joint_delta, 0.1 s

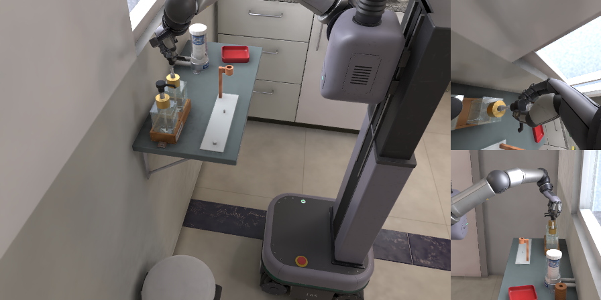R joints 123 -5 65 64 97 98 -82, 543 61 203, -10 -12 -99, 73 -69 2, 18, tips 12 23 104, 20 54 105, 5 54 105, -8 35 47. Torso joints 728. Base. Camera 249 934 742, 11 -70 -70, -99 -17 1

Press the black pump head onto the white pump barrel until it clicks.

R500517502528499483536485t499513496i499494498m500493497r500501500 B500500500
